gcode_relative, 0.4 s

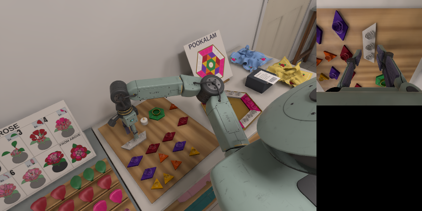R 651 265 81, 0 0 -100, 97 22 0, 42. Base. Camera 66 314 761, 69 -23 -68, -41 -90 -12

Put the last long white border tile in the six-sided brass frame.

G91 G1 X0.8 Y0.8 Z-12.5 A0.2 B0.2 C0.2 S41.5
